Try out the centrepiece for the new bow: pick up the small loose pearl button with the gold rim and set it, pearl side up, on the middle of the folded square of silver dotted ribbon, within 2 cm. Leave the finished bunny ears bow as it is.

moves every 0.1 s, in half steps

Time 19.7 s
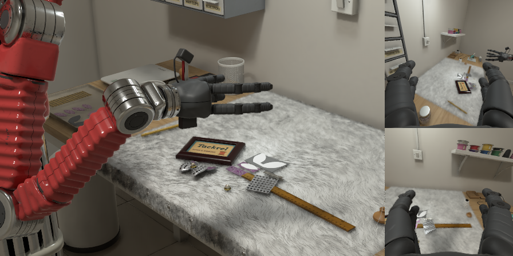C524 R517604533585513551553484417126t518426647i518574647m482574647r482426647e406651511 L457580681586511451451490413126t518574647i518426647m482426647r482574647e360639695

R500498500 L500498500
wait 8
R500500500500500502500
R508508504496502508500t500504500i500496500m500496500r500504500
R516520511493502518500t500507500i500493500m500493500r500507500
R525532521489504526500t500510500i500490500m500490500r500510500
R529544527487504531500t500510500i500490500m500490500r500510500
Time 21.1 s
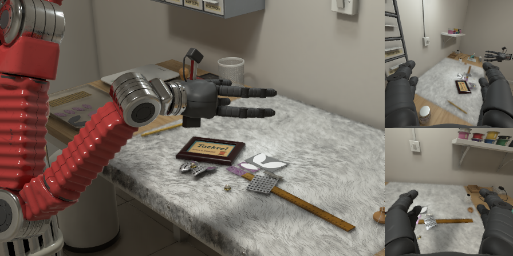C524 R520609535584525549553486416118t518433647i518567647m482567647r482433647e411650507 L457580681586511451452490413126t518574647i518426647m482426647r482574647e360639695

R527558537487506533500t500509500i500489500m500489500r500511500
R522568545487506533500t500507500i500489500m500489500r500511500
R512570552487504533500t500505500i500489500m500489500r500511500e538504507
R504570552485504533500t500505500i500489500m500489500r500511500e539506513
R494574552485504533500t500506500i500489498m500489498r500511498e533506513
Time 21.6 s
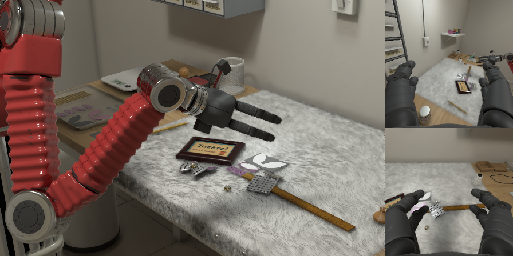C524 R525626545576550542553491415092t518444647i518552647m482552647r482448647e422650506 L457580681586511451452490413126t518574647i518426647m482426647r482574647e360639695

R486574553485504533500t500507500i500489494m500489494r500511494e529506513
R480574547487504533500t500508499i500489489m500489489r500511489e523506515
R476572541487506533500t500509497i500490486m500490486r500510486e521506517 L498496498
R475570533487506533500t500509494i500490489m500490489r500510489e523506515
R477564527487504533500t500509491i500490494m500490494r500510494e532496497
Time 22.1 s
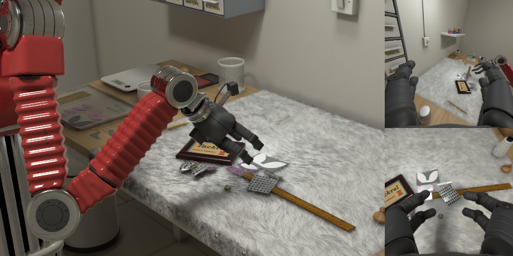C524 R520648558557577529550496414059t518457644i518533633m482533633r482467633e428652510 L457580681586511451452490413126t518574647i518426647m482426647r482574647e360639695

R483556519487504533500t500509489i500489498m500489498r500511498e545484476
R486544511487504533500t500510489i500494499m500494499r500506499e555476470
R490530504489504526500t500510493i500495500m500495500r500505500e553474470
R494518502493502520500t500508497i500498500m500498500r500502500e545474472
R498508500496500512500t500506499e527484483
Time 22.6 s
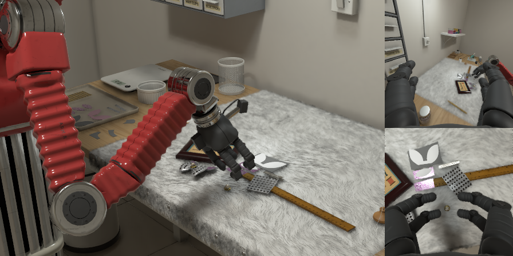C524 R516660561536591519547499412035t518472631i518523631m482523631r482477631e440646504 L457580681586511451452490413126t518574647i518426647m482426647r482574647e360639695

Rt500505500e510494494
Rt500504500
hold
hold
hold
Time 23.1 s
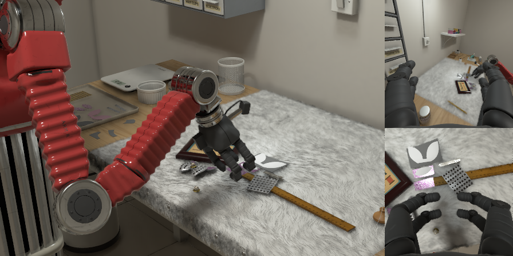C524 R516660561534592519548500412029t518478631i518522631m482522631r482478631e441645503 L457580681586511451452490413126t518574647i518426647m482426647r482574647e360639695

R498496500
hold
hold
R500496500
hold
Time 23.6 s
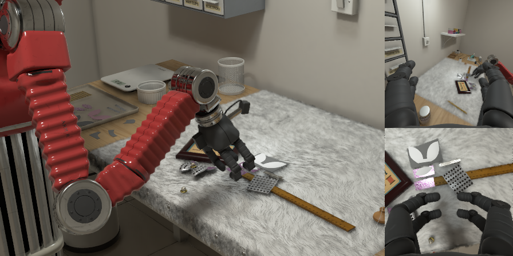C524 R516660561534592519548500412029t518478631i518522631m482522631r482478631e441645503 L457580681586511451452490413126t518574647i518426647m482426647r482574647e360639695

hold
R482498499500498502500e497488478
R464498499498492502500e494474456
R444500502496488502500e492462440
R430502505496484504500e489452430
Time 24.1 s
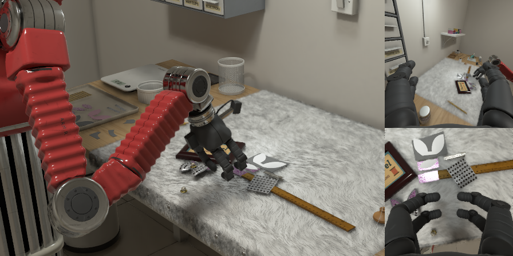C524 R511660561533593519551499414029t518478631i518522631m482522631r482478631e440641495 L457580681586511451451490413126t518574647i518426647m482426647r482574647e360639695

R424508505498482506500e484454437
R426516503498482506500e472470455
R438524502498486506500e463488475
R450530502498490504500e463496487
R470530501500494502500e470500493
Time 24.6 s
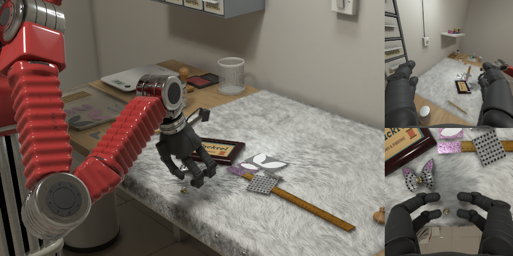C524 R492666562526594521563500422028t518478631i518522631m482522631r482478631e433634485 L457580681586511451451490413126t518574647i518426647m482426647r482574647e360639695

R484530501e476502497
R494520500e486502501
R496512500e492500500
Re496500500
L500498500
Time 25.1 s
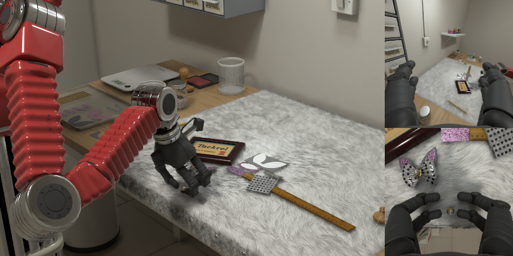C524 R490670562525594521564500423028t518478631i518522631m482522630r482478630e430634484 L457580681586511451451490413126t518574647i518426647m482426647r482574647e360639695

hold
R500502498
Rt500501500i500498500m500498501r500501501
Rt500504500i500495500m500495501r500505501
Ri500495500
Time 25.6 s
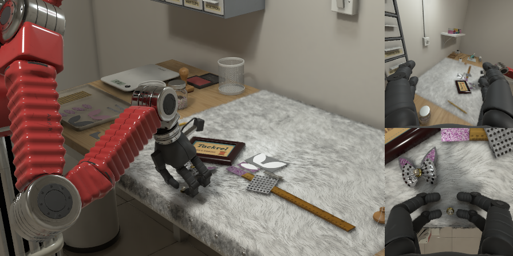C524 R490670562525594521564500423026t518479631i518521631m482521630r482479630e430634484 L457580681586511451452490413126t518574647i518426647m482426647r482574647e360639695

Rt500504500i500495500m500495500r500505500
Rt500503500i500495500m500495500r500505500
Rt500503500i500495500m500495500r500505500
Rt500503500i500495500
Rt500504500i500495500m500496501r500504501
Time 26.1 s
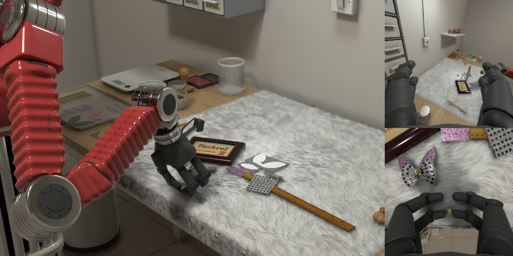C524 R490671562525594521564500423013t518484631i518513631m482514630r482487630e430634484 L457580681586511451452490413126t518574647i518426647m482426647r482574647e360639695

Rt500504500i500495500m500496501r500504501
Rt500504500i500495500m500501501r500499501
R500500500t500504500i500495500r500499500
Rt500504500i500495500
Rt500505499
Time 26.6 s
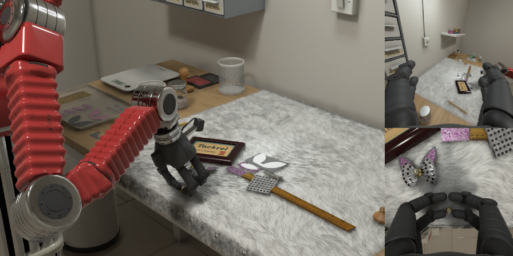C524 R490670562525595521564500423000t518490631i518506631m482513630r482487630e430634484 L457580681586511451452490413126t518574647i518426647m482426647r482574647e360639695

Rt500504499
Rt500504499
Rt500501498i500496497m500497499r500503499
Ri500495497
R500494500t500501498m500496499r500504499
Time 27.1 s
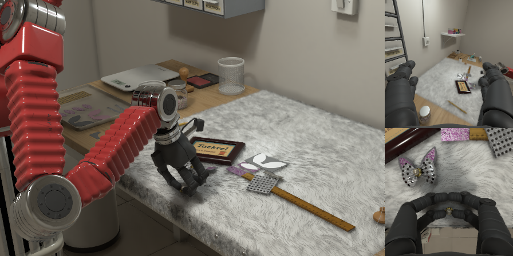C524 R490670562525594521564500423000t518492630i518505631m482513630r482487630e430634484 L457580681586511451452490413126t518574647i518426647m482426647r482574647e360639695

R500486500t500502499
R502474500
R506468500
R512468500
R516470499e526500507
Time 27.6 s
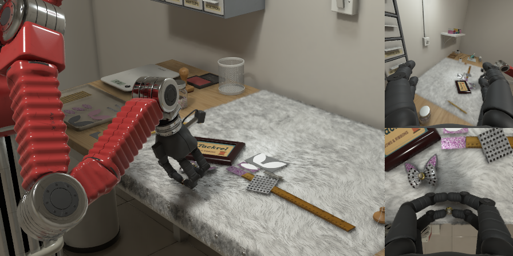C524 R491665562525594521564500423000t518492630i518504630m482513631r482487631e434633484 L457580681586511451452490413126t518574647i518426647m482426647r482574647e360639695

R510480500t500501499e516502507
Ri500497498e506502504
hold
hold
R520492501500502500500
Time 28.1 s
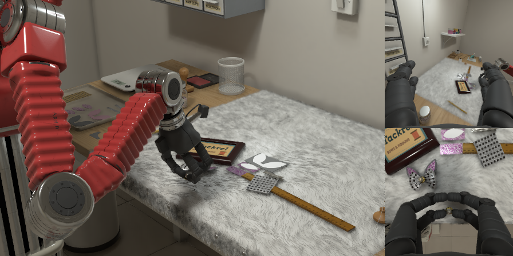C524 R493663562525594521564500423000t518492630i518504630m482513631r482487631e436634485 L457580681586511451452490413126t518574647i518426647m482426647r482574647e360639695

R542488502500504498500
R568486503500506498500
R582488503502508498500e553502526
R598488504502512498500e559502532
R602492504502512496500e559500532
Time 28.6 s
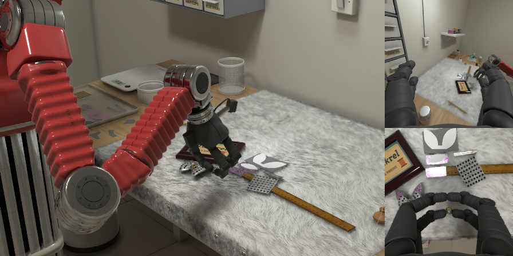C524 R511660563527594520558500419000t518492630i518504630m482513631r482487631e449634490 L457580681586511451452490413126t518574647i518426647m482426647r482574647e360639695

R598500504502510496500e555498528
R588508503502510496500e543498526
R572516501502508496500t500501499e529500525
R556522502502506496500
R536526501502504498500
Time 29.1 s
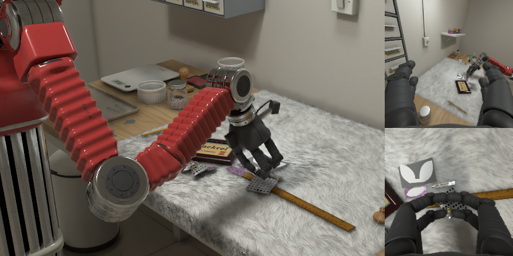C524 R533663564531593519552500415000t518491630i518504630m482513631r482487631e460634497 L457580681586511451452490413126t518574647i518426647m482426647r482574647e360639695

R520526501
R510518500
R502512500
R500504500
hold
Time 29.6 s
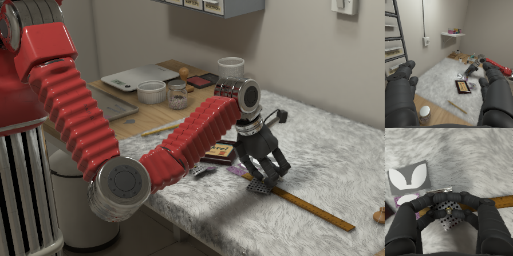C524 R536668564532593519551500414000t518491630i518504630m482513631r482487631e460634498 L457580681586511451452490413126t518574647i518426647m482426647r482574647e360639695

Ri500498498
hold
Ri500498499r500503498
Rt500495500i500505500m500501499r500498499
R498500500t500485502i500518501m500510500r500490500
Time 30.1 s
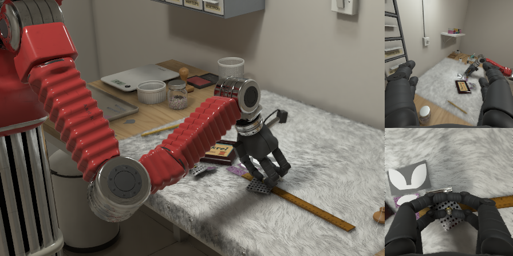C524 R536668564532593519551500414000t518491630i518505630m482513631r482487630e460634498 L457580681586511451452490413126t518574647i518426647m482426647r482574647e360639695

Rt500479501i500526501m500516500r500484500
R500494498t500483501m500516501r500485501
R500484498m500510500r500490500
R498474498
R494458500e512494500
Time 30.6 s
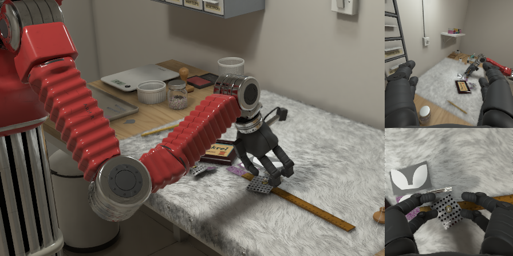C524 R535666564532593519551500414045t518469631i518530631m482529631r482471631e460634498 L457580681586511451451490413126t518574647i518426647m482426647r482574647e360639695

R492442498t500501499i500500499e516492499
R482426497e518486495
R472414495e521466479
R460418494e522446459
R456426492e522434449
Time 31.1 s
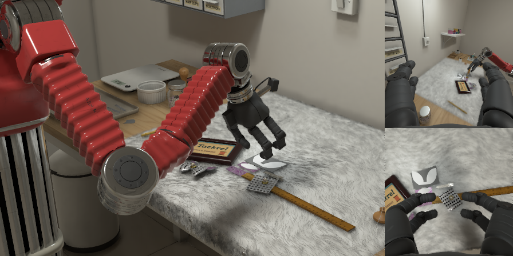C524 R530648563532593519551500414044t518470630i518530630m482530631r482470631e465627493 L457580681586511451451490413126t518574647i518426647m482426647r482574647e360639695

R460446494e513452463
R470462497e507466476
R482480499e503480486
R494492498
hold
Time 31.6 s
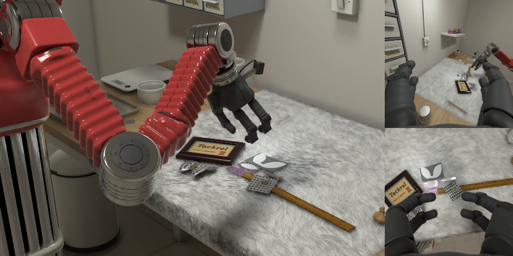C524 R523639563532593519551500414044t518470630i518530630m482530631r482470631e467619487 L457580681586511451451490413126t518574647i518426647m482426647r482574647e360639695

hold
hold
hold
hold
hold
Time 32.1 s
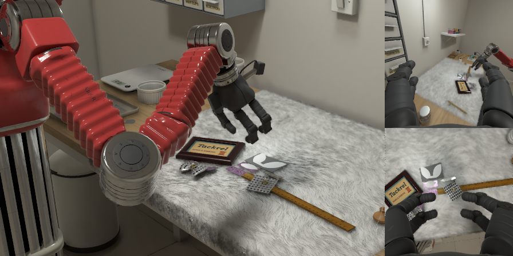C524 R523639563532593519551500414044t518470630i518530630m482530631r482470631e467619487 L457580681586511451452490413126t518574647i518426647m482426647r482574647e360639695

hold
hold
hold
hold
hold
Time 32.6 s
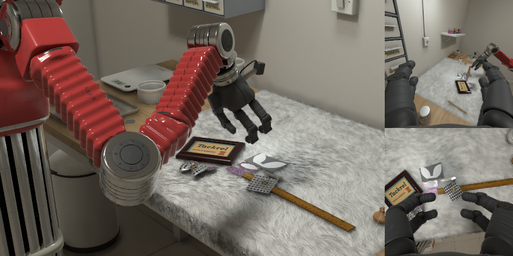C524 R523639563532593519551500414044t518470630i518530630m482530631r482470631e467619487 L457580681586511451452490413126t518574647i518426647m482426647r482574647e360639695

done
